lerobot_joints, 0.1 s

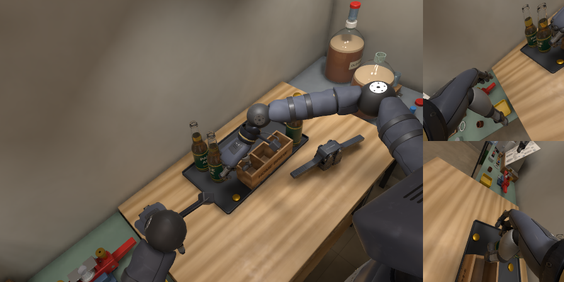R joints 95 33 -101 86 118 -51 -39, 560 -55 127, -1 0 -100, 14 99 0, 25, tips 16 19 106, 16 75 108, 6 44 74, -10 40 66, -21 39 60. L joints 77 60 -52 128 68 -98 59, 471 234 258, 0 0 -100, -100 0 0, 96, tips 15 12 123, 21 -106 124, 4 -106 125, -13 -107 122, -28 -104 102. Torso joints 584. Camera 89 279 944, 59 -33 -74, -60 -79 -13
{"right_j1.pos": 94.8, "right_j2.pos": 33.1, "right_j3.pos": -101.3, "right_j4.pos": 85.7, "right_j5.pos": 117.8, "right_j6.pos": -51.4, "right_j7.pos": -39.4, "right_grip.pos": 26, "right_thumb_x.pos": 16.4, "right_thumb_y.pos": 18.9, "right_thumb_z.pos": 106.0, "right_index_x.pos": 16.2, "right_index_y.pos": 75.1, "right_index_z.pos": 107.6, "right_middle_x.pos": 6.2, "right_middle_y.pos": 43.6, "right_middle_z.pos": 73.7, "right_ring_x.pos": -9.8, "right_ring_y.pos": 40.2, "right_ring_z.pos": 65.7, "right_little_x.pos": -21.0, "right_little_y.pos": 39.1, "right_little_z.pos": 60.0, "left_j1.pos": 77.2, "left_j2.pos": 59.6, "left_j3.pos": -51.8, "left_j4.pos": 128.0, "left_j5.pos": 67.6, "left_j6.pos": -98.4, "left_j7.pos": 58.6, "left_grip.pos": 100, "left_thumb_x.pos": 15.1, "left_thumb_y.pos": 12.0, "left_thumb_z.pos": 123.1, "left_index_x.pos": 21.1, "left_index_y.pos": -105.7, "left_index_z.pos": 124.2, "left_middle_x.pos": 4.0, "left_middle_y.pos": -106.2, "left_middle_z.pos": 125.3, "left_ring_x.pos": -12.5, "left_ring_y.pos": -106.9, "left_ring_z.pos": 121.5, "left_little_x.pos": -28.1, "left_little_y.pos": -104.4, "left_little_z.pos": 102.2, "t1.pos": 584.5}

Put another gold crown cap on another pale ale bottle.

{"right_j1.pos": 90.8, "right_j2.pos": 30.5, "right_j3.pos": -103.5, "right_j4.pos": 83.5, "right_j5.pos": 117.6, "right_j6.pos": -47.4, "right_j7.pos": -44.0, "right_grip.pos": 26, "right_thumb_x.pos": 16.3, "right_thumb_y.pos": 19.0, "right_thumb_z.pos": 106.0, "right_index_x.pos": 16.0, "right_index_y.pos": 75.1, "right_index_z.pos": 107.5, "right_middle_x.pos": 6.2, "right_middle_y.pos": 43.6, "right_middle_z.pos": 73.8, "right_ring_x.pos": -9.9, "right_ring_y.pos": 40.1, "right_ring_z.pos": 65.1, "right_little_x.pos": -20.6, "right_little_y.pos": 39.1, "right_little_z.pos": 60.0, "left_j1.pos": 77.6, "left_j2.pos": 59.4, "left_j3.pos": -51.6, "left_j4.pos": 127.8, "left_j5.pos": 68.0, "left_j6.pos": -98.7, "left_j7.pos": 58.6, "left_grip.pos": 100, "left_thumb_x.pos": 15.1, "left_thumb_y.pos": 12.0, "left_thumb_z.pos": 123.1, "left_index_x.pos": 21.1, "left_index_y.pos": -105.7, "left_index_z.pos": 124.2, "left_middle_x.pos": 4.0, "left_middle_y.pos": -106.2, "left_middle_z.pos": 125.3, "left_ring_x.pos": -12.5, "left_ring_y.pos": -106.9, "left_ring_z.pos": 121.5, "left_little_x.pos": -28.1, "left_little_y.pos": -104.4, "left_little_z.pos": 102.2, "t1.pos": 581.7}
